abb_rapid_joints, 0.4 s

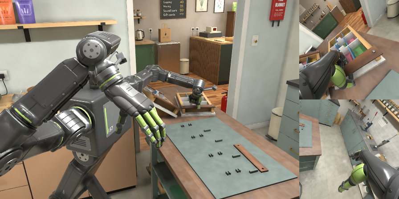R joints 141 69 -88 114 -79 101 -133, 360 -298 396, 0 0 -100, 100 0 0, 96, tips 15 -12 123, 21 106 124, 4 106 125, -13 107 122, -28 104 102. L joints 79 94 -93 87 55 -88 113, 292 700 53, 2 3 -100, 41 -91 -2, 18, tips 17 -23 107, 17 -68 107, 6 -45 63, -10 -43 56, -22 -42 51. Torso joints 455. Base. Camera 596 -753 687, -38 85 -36, 92 40 -3
T_ROB_R: MoveAbsJ [140.5,69.1,-87.8,114.4,-79.1,101.3,-133.4], vmax, fine, tool0;
T_ROB_R: g_MoveTo 96.0;
T_ROB_R: Set_thumb [15.0,-12.1,123.1];
T_ROB_R: Set_index [21.1,105.7,124.2];
T_ROB_R: Set_middle [4.0,106.3,125.3];
T_ROB_R: Set_ring [-12.5,106.7,121.6];
T_ROB_R: Set_little [-28.1,104.4,102.2];
T_ROB_L: MoveAbsJ [79.2,94.4,-92.7,87.4,54.7,-88.2,112.6], vmax, fine, tool0;
T_ROB_L: g_MoveTo 18.3;
T_ROB_L: Set_thumb [17.4,-23.1,107.0];
T_ROB_L: Set_index [17.5,-68.2,107.1];
T_ROB_L: Set_middle [6.5,-44.6,62.5];
T_ROB_L: Set_ring [-9.7,-42.6,55.8];
T_ROB_L: Set_little [-22.0,-41.8,51.0];
Set_torso [454.9];
Set_base [0.0,0.0,0.0];

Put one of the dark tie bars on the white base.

T_ROB_R: MoveAbsJ [140.5,69.1,-87.8,114.4,-79.1,101.3,-133.3], vmax, fine, tool0;
T_ROB_R: Set_thumb [14.9,-12.0,123.1];
T_ROB_L: MoveAbsJ [79.2,94.4,-92.7,87.3,54.7,-88.0,112.4], vmax, fine, tool0;
T_ROB_L: g_MoveTo 20.2;
T_ROB_L: Set_thumb [17.3,-21.1,106.9];
T_ROB_L: Set_index [17.3,-70.5,107.1];
T_ROB_L: Set_middle [6.4,-44.6,62.4];
T_ROB_L: Set_ring [-9.9,-42.0,56.3];
T_ROB_L: Set_little [-21.5,-41.2,51.0];
Set_base [0.1,-0.1,0.0];
